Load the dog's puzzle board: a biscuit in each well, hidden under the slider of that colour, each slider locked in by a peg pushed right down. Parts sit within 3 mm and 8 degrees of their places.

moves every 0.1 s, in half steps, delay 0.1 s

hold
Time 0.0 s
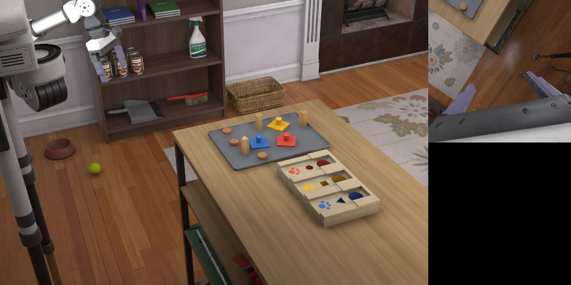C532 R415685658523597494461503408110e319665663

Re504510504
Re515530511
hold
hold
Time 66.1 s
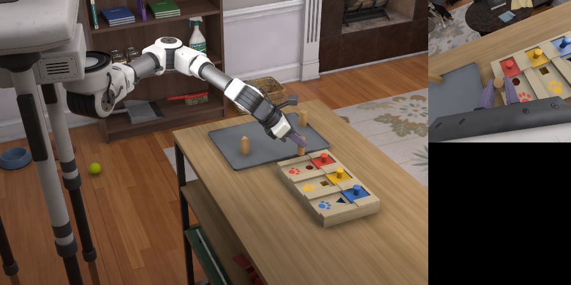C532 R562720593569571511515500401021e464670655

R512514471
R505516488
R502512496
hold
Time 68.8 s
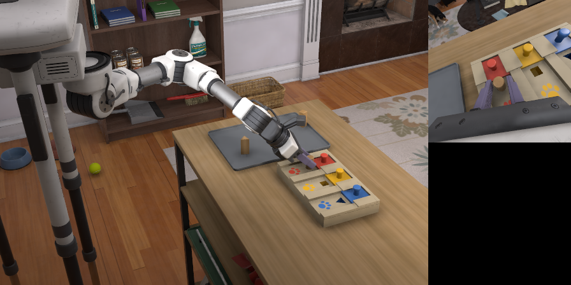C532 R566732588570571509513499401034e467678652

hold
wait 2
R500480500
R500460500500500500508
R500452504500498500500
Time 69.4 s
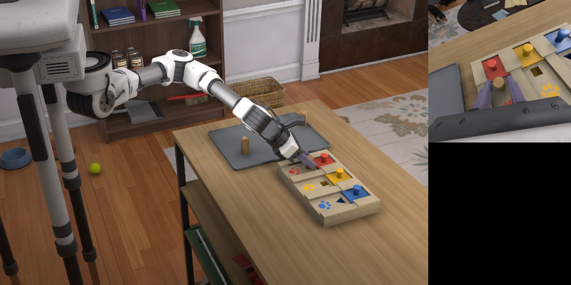C532 R566731588570571509513499401034e467677652

R501452512500494500500e500466504
R501456526500492500500
R502464540500490500500
R505476556500488500500
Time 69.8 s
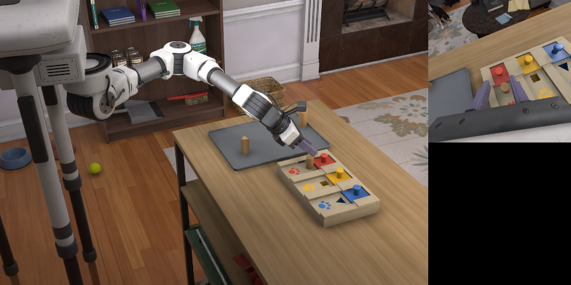C532 R566720591570571511517499401042e466671653

R506484570500486500500
R507490582502482498500
R507494592502480498500
R506500600500476500500e477496513
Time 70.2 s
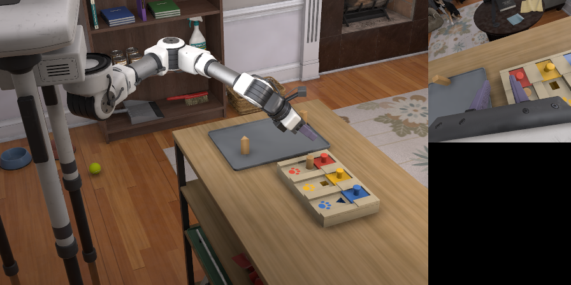C532 R567716605569570519527499404042e461669657

R506500602500474500500e477494513
R508500602502476498500e482498509
R508502604502476498500e482504509
R506500604502476498500e488498507
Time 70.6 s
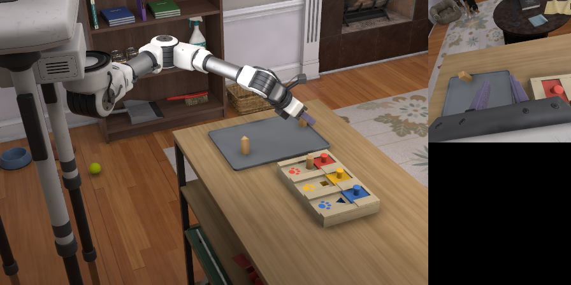C532 R569716628564570531544500410042e456668660

R506502602502476498500
R507502596502478500500
R505508586500482500500
R504516566500488500500
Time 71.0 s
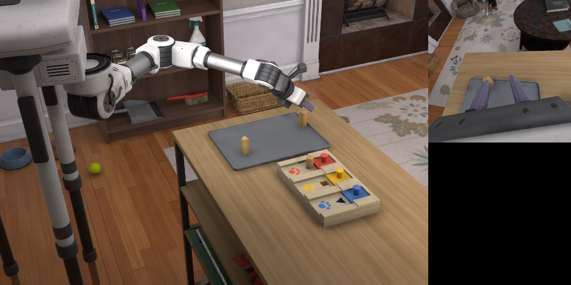C532 R571716650558569543560500420042e454669661

R503522550502492498500
R504524530502494498500
R501524514
R500516502500498500500
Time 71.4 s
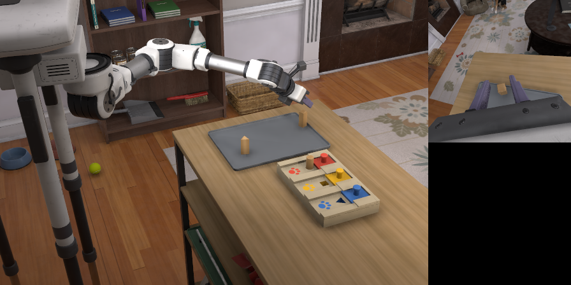C532 R571721662555568548565500424042e453672661

R500506500
hold
hold
hold
R500512500500498500500
